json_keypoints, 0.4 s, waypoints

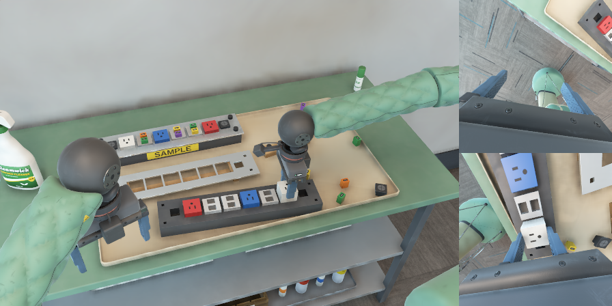R 637 -151 82, 0 0 -100, 92 -38 0, 44. L 544 345 313, 0 0 -100, 0 -100 0, 110. Camera 52 432 1004, 59 -40 -70, -55 -83 1
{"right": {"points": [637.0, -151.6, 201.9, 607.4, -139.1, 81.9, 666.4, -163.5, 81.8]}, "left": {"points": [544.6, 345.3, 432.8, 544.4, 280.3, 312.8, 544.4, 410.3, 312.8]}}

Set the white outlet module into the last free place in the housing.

{"right": {"points": [637.1, -151.5, 191.9, 613.4, -141.6, 71.9, 660.4, -161.0, 71.8]}, "left": {"points": [544.8, 344.8, 432.9, 544.7, 280.0, 312.8, 544.6, 410.0, 313.0]}}
